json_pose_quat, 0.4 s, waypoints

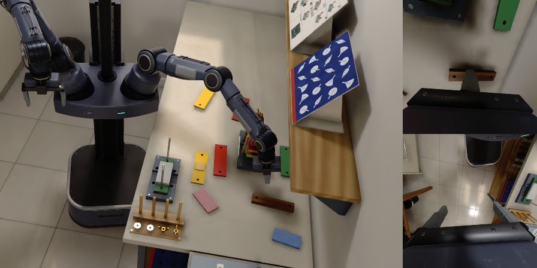R 391 -212 382, 0 0 -100, 0 100 0, 110. L 565 652 87, 14 23 -96, 23 94 26, 0. Base. Camera 1623 23 1535, -66 19 -72, 15 98 13
{"right": {"position": [0.391, -0.212, 0.382], "rotation": [0.001, 0.000, -1.000, 0.000], "gripper": 0.110}, "left": {"position": [0.565, 0.652, 0.087], "rotation": [0.054, 0.124, 0.983, 0.126], "gripper": 0.000}, "base": [0.000, 0.000, 0.000]}

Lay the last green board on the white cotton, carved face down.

{"left": {"position": [0.461, 0.769, 0.087], "rotation": [0.055, 0.123, 0.983, 0.127]}}
